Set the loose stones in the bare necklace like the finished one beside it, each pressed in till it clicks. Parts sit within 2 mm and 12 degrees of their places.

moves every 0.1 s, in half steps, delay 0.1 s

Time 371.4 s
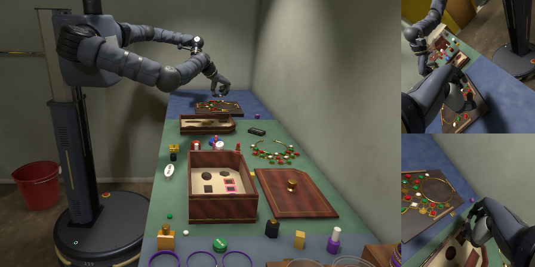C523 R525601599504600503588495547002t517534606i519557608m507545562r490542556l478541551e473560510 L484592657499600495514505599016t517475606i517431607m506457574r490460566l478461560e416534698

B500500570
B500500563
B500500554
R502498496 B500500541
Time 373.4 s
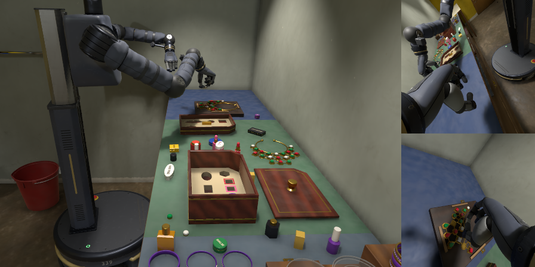C523 R508601639503600504570495571002t517534606i519557608m507545562r490542556l478541551e472577544 L452592683500600495484505599016t517475606i517431607m506457574r490460566l478461560e375534703

hold
hold
R502502502
R506510504e506492498
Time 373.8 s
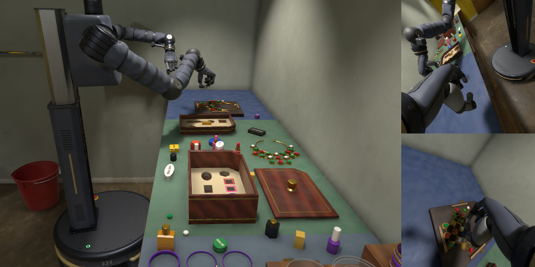C523 R508601639503600504570495571002t517534606i519557608m507545562r490542556l478541551e470579546 L452592683500600495484505599016t517475606i517431607m506457574r490460566l478461560e375534703

R507536510e512488493
R511564513500500498500e515488491
R511580511e512490493
R510578509e508490496
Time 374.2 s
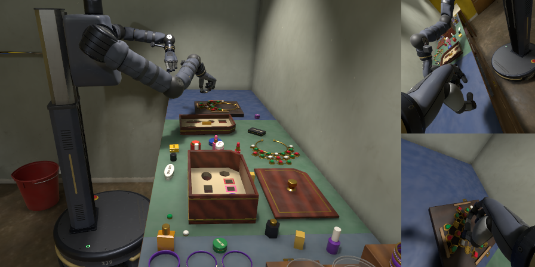C523 R510610642504600503570495571002t517534606i519557608m507545562r490542556l478541551e472577545 L452592683500600495484505599016t517475606i517431607m506457574r490460566l478461560e375534703

R508562506e508490500
R504542504e508488500
R502526502e506490500
R500516500e506492498
